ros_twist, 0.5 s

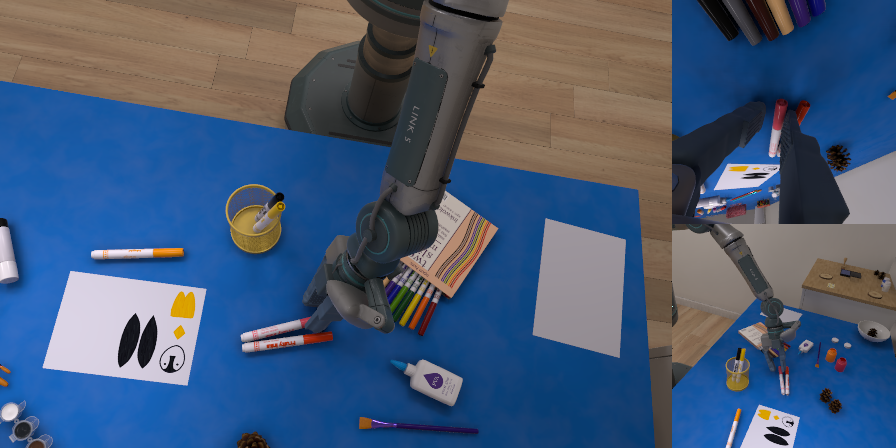R 780 -103 23, 36 -28 -89, 92 26 29, 24. Camera 915 -141 843, -34 5 -94, -13 99 10

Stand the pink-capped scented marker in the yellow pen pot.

twist: {linear: {x: -0.012, y: -0.003, z: -0.014}, angular: {x: 0.00, y: 0.00, z: 0.00}}
gripper: {position: 0.000}
